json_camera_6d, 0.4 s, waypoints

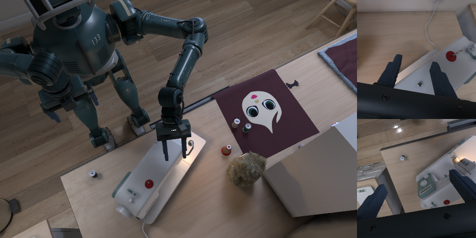R -309 -29 762, -3 41 91, 87 -43 22, 110. L -11 125 861, 7 92 38, -99 12 -11, 50. Camera 1208, 3 -41 -91
{"right": {"position": [-0.309, -0.029, 0.762], "rotation": [-0.487, -0.803, 0.345, 0.873, -0.434, 0.222], "gripper": 0.110}, "left": {"position": [-0.011, 0.125, 0.861], "rotation": [0.146, 0.364, -0.920, -0.987, 0.123, -0.108], "gripper": 0.050}}

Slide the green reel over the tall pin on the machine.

{"right": {"position": [-0.309, -0.029, 0.762], "rotation": [-0.487, -0.802, 0.345, 0.873, -0.434, 0.222], "gripper": 0.110}, "left": {"position": [0.114, 0.087, 0.940], "rotation": [0.331, 0.332, -0.883, -0.913, 0.348, -0.212], "gripper": 0.050}}
